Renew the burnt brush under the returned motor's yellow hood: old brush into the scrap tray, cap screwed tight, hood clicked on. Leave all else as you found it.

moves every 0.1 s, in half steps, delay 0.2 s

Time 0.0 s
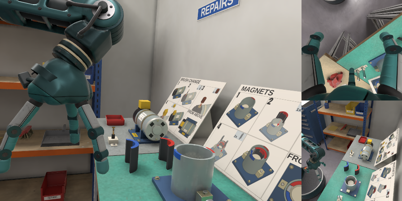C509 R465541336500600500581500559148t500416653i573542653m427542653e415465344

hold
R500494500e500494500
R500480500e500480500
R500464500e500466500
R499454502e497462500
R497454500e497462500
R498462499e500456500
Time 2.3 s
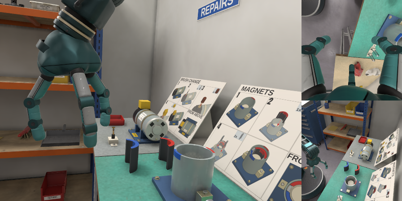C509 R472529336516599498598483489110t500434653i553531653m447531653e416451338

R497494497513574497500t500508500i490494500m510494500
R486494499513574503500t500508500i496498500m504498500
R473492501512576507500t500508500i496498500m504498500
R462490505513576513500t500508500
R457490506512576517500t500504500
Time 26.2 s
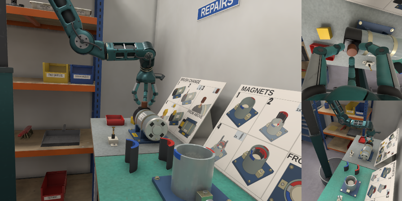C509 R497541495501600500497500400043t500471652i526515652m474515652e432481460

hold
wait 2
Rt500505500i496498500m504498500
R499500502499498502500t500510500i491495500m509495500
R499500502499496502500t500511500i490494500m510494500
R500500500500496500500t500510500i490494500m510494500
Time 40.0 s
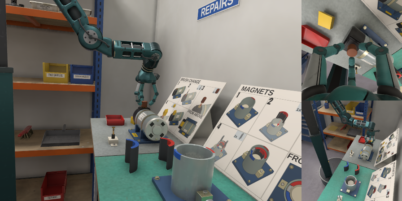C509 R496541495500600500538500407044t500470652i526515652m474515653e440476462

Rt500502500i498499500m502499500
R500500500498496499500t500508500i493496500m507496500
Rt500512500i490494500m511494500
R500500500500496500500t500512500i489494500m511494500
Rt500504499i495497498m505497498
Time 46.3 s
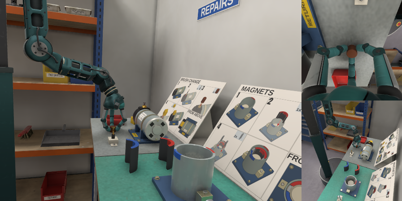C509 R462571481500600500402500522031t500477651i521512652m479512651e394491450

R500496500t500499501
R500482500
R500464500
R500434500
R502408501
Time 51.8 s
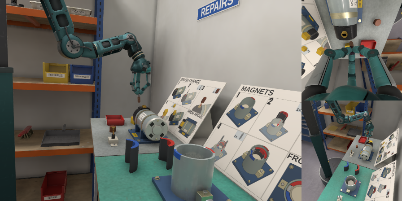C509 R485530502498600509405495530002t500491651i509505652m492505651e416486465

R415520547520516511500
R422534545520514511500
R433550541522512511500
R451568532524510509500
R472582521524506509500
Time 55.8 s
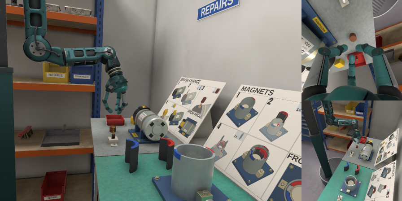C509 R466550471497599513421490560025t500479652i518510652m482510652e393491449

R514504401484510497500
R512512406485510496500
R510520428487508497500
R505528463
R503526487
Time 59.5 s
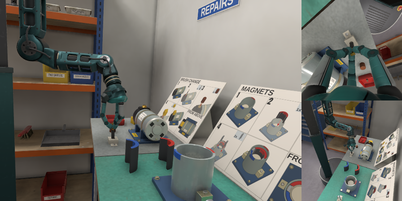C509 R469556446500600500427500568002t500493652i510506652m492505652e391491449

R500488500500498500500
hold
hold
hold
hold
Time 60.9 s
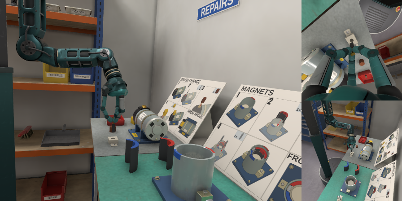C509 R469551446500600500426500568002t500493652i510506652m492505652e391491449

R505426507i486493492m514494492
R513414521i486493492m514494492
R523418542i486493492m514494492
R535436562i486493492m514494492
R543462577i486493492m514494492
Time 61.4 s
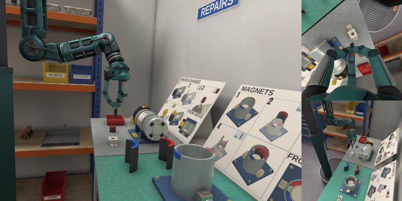C509 R471533451501600500426500568002t500493652i509505652m492505652e396491450

R548482586i486493492m514494492
R550492590i486493492m514494492
R550498590i486493492m514494492
R549500589i486493492m514494492
R549498589i486493492m514494492
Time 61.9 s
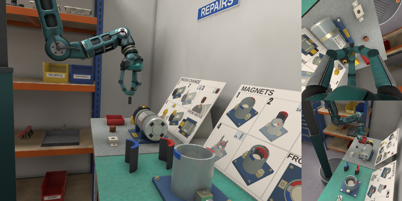C509 R484527473500600500426500568002t500493652i510505652m492505652e414488459

R550498587i486493492m514494492
R543498574i486493492m514495492
R529498553i485493491m515495492
R514500530i485493491m515495492
R505500512i485493492m515495492
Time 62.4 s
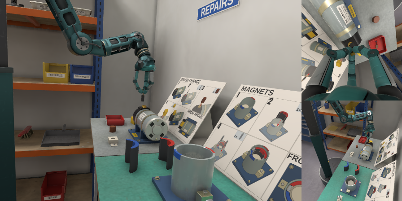C509 R496527494500600500426500568002t500493652i509505652m492505652e428480471

Ri486493492m515495492
Ri485493492m515495492
Ri485493491m515495492
R500504500i485493491m515495492
R500514500i485493491m515495492
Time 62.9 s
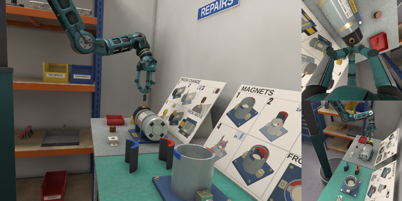C509 R497527495500600500426500568002t500493652i509505652m492505652e429480472

R500520500i485493491m515495492
R500522500i485493491m515495491
R502518501i485493491m515495491
R502514501i485493491m515495491
R500510500i485493492m515495492
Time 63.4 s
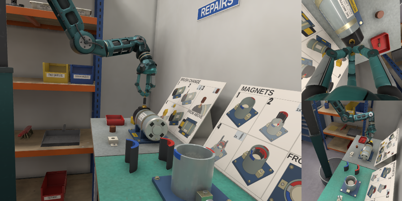C509 R497532495500600500426500568002t500493652i509505652m492505652e429480472

R500504500i486493492m515495492
Ri486493492m515495492
Ri485493491m515495492
Ri485493491m515495492
R500504500i485493491m515495492
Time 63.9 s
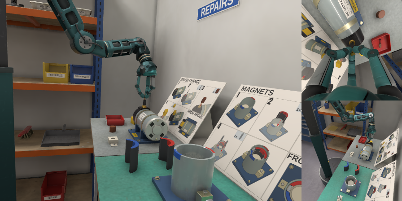C509 R497533495500600500426500568002t500493652i509505652m492505652e429480472

R498514499i485493491m515495491
R498524499i485493491m515495491
R498530499i485493491m515495491
R498530499i485494491m515496492
R497526497i485494491m515496492
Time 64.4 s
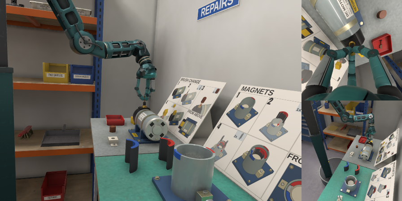C509 R497537495500600500426500567002t500493652i509505652m492505652e429480472

R498518499i485494491m515496492
Ri485493491m515496492
Ri485494491m515496492
Ri485494491m515496491
Ri485494491m515496491
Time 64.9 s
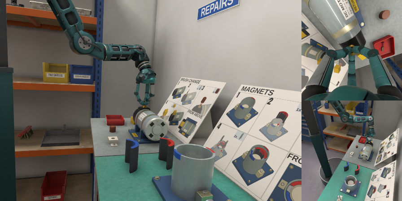C509 R497541495500600500426500567002t500492652i509505652m492505652e428480471

Ri485494491m515496491
Rt500506496i489495493m512497494
Rt500502499i496498498m504499498
Rt500499500i501500500m499500500
Rt500499500i501501500m499501500
Rt500498500i501501500m499501500
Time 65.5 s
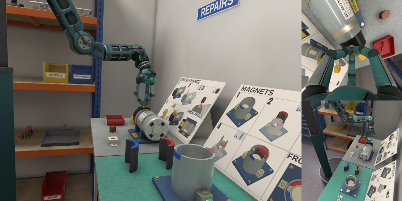C509 R497541495500600500426500568004t500491652i510506652m491505652e428480471

Rt500498500i502501500m498501500
Rt500493500i505503500m495503500
Rt500488500i510506500m490506500
Rt500484500i514508500m487508500
Rt500484500i514508500m487508500
Ri508505500
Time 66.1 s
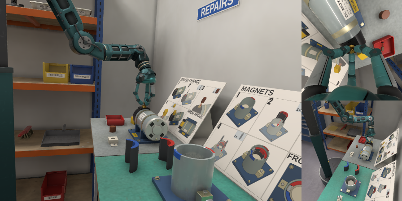C509 R497541495500600500426500568021t500482653i517510652m484509652e428480471

Rt500495500
hold
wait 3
R500498500
hold
hold
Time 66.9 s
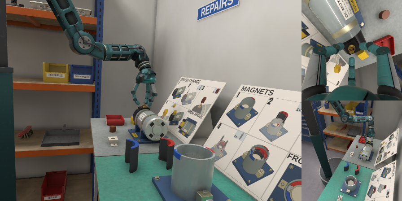C509 R497541495500600500426500568046t500469653i527516652m473516652e428480471

hold
R500496500
R500484500
R496472499
R475466490500490500500
R450470479500478500500
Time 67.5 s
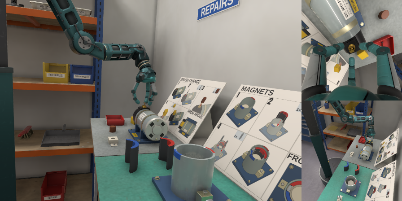C509 R497539495500600500426500568046t500469653i527516652m473516652e428481471

R429484470499470502500
R418498464499464502500
R412506462500462500500
R412514462500462500500
R420536465500464500500
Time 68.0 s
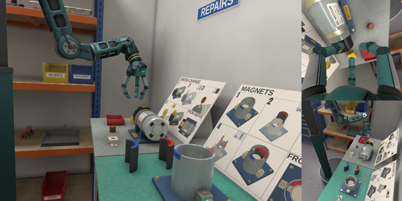C509 R481534488500600500412500548046t500469653i527516652m473516652e409489459

R430562469500468500500
R452582479500480500500
R475592490502490501500
R491576498
R498550499500498500500
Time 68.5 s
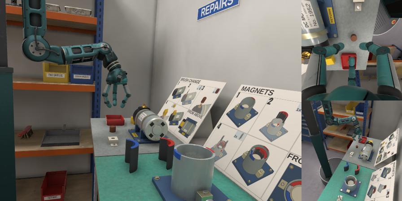C509 R463548481501600500403501523046t500469653i527516652m473516652e391491448

R500524500
hold
hold
hold
R502510501
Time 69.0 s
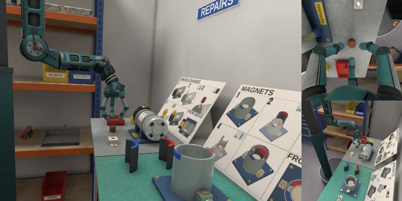C509 R462558481500600500402500522046t500469653i527516652m473516652e391491448

R502524501
R500542500
R498552499
R498546499
R499532502
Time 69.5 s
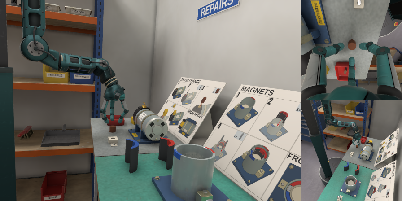C509 R462564481500600500402500522046t500469653i527516652m473516652e393491449

R499516502
hold
hold
Rt500503500i499499501m502499500
Rt500509500i494496501m507496500
Rt500512500i490494500m510494500
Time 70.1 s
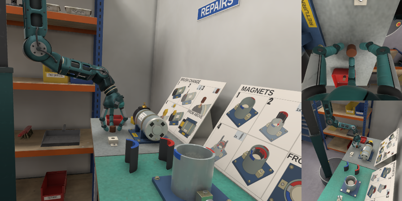C509 R462570481500600500402500522046t500469653i527516652m473516652e394491449

Rt500512500i489494500m510494500
Rt500502499i496498499m503498499
Rt500510495i487492493m513492493
Rt500522487i472484481m527484481
Rt500533479i462478468m538478468
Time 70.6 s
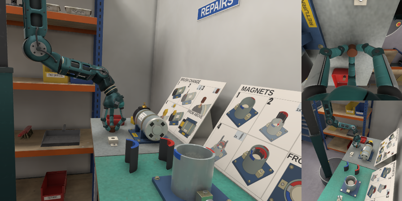C509 R462570481500600500402500522026t500480653i519511653m481511653e394491449

R500498500
R500486500
R500468500m536479470
R500442500
R502418501
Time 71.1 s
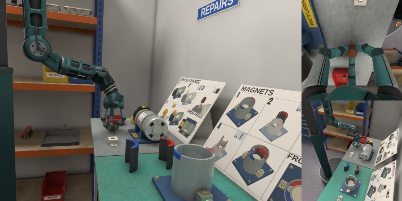C509 R462568481500600500402500522021t500483651i517510651m483510651e393491448

R502404501
R504400501
R518404507499494502500
R537412515499486502500
R561436527499476502500
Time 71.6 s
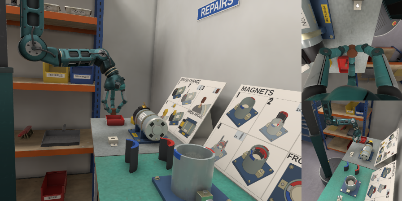C509 R463545481501600500402501521021t500483651i517510651m483510651e392491448

R580462535499470502500
R589484537500466500500
R590494538502466501500
R586500537500468500500
R577502532501470498500
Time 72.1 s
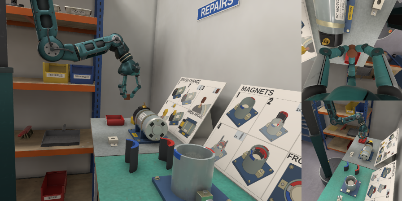C509 R482533489500600500400500496021t500483651i517510651m483510651e410489458

R553508523501478498500
R531510513501488498500
R511508506
hold
R499500502501500498500
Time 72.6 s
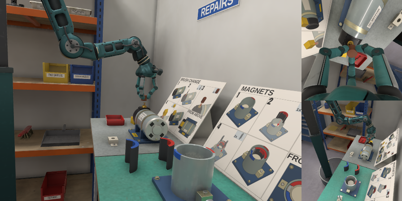C509 R497535495499600500403499476021t500483651i517510651m483510651e421485462

R500500500
R500502500
R500510500
R500520500
R500524500
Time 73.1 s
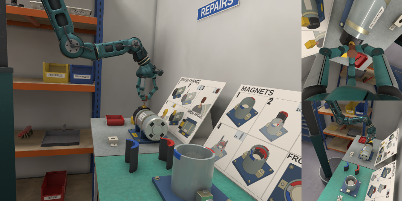C509 R497535495500600500403500476021t500483651i517510651m483510651e421485462

R500522500
R500520500
R500516500
R500510500
hold
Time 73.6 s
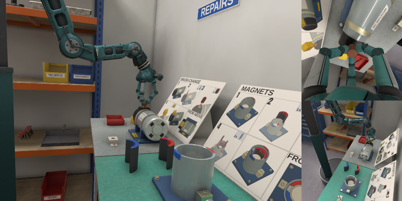C509 R497541495500600500403500476021t500483651i517510651m483510651e421486462

hold
R500502500500544500500
R500502500500588500500
R500502500500608500500
R499502502500612500500
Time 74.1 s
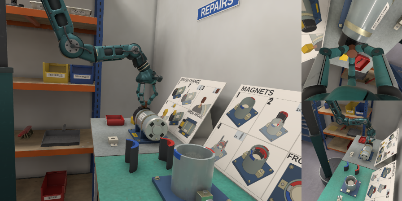C509 R497541495500600500400500497020t500483651i516510651m483510651e422485465

R499502502499612502500
R499502502499612502500
R500502503499614502500
R500502503499614502500
R500500503499612502500
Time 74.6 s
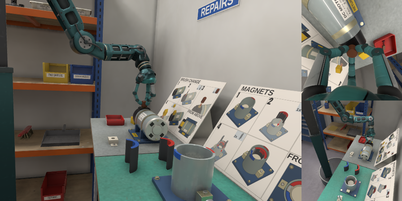C509 R497542495500600501446500584020t500483651i517510651m483510651e434476475

R500500503499612502500
R503500503500614500500
R503500503502612501500
R503500503502594501500
R502498501502576501500e559426504
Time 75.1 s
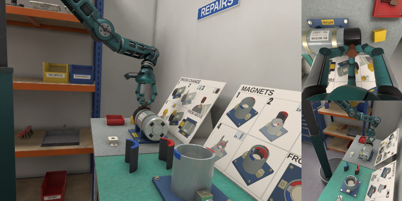C509 R497542495501600500545500589020t500483651i517510651m484509651e452459481

R500498500502552501500e535454498
R500498500502526501500
hold
hold
R500498500500542500500e497514482
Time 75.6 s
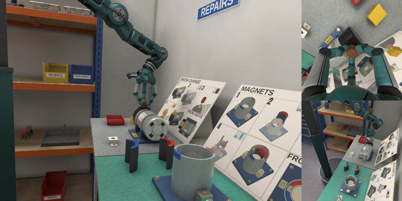C509 R497542495500600500582500558020t500483651i517510651m484510651e460449481

R500498500500584500500
R502498501500604500500
R501498498501610498500
R501498498501612498500
R501498498501612498500
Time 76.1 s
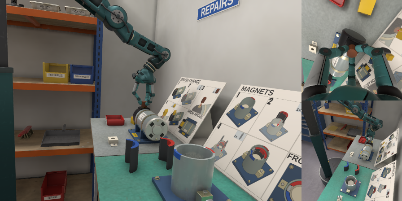C509 R497542495500600499600500501020t500483651i516509651m484510651e456459473

R501498498501612498500t500530481m536478470
R503498497501612498500m536478470
R503498497501612498500m536478470
R500498497501614498500m536478470
R500498497501614498500m536478470
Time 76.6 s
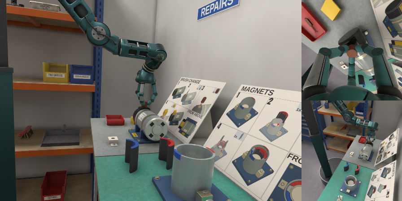C509 R497542495500600499553499415020t500482651i516509651m484509651e441476462

R500498497501614498500m535478470
R498498496500614497500m535478470
R498498496500610497500m535478470
R500498497500574497500m535478470
R498498499500532497500m535478470
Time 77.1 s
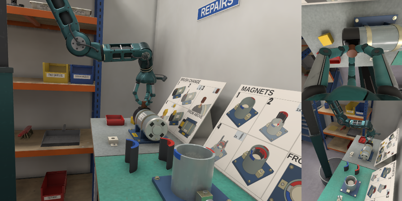C509 R497542495499600500453499412020t500482651i516509651m484509651e425485460

Rm535478470
Rm535478470
Rt500526484i468481475m531480476
Rt500512494i485491492m515491492
R498498496499496502500t500499500i500500501m500500501
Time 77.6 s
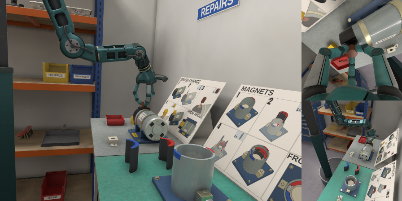C509 R497542495500600500433500425020t500483651i516510651m484509651e423486460

Rt500499500i501500500m499500500
R500500497500496500500t500499500i501501500m499501500
R498500499498496499500t500499499i501501499m499501499
R498500499498494499500t500496499i503502499m497502499
R498500499500460500500t500492500i506504500m493504500
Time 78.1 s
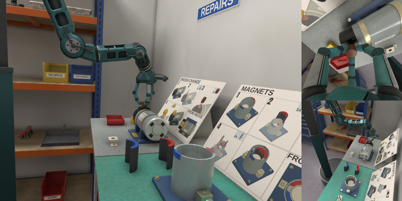C509 R497541495500600500436500423026t500479652i519511652m481511652e423485460

R500500500500418500500t500491501
R503498500500396500500t500494501i505503501m495503501
R504498501502390501500t500498501m498501501
R502498501502388501500
R502498501502388501500
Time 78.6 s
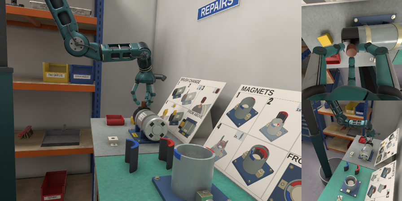C509 R496541495501600499490499400042t500470652i525514652m475515652e433481460

R502498501499388502500
R500498503499390502500
R499498502499390502500
R500498500502390501500
R499498502502388501500
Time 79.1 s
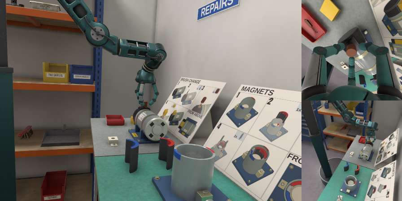C509 R497541495501600500581499441043t500470653i525515652m474515652e450467467

R499498502499388502500
R499498502497388500500e535420555
R499496502500388500500
R499498502500388500500
R499500502498390499500
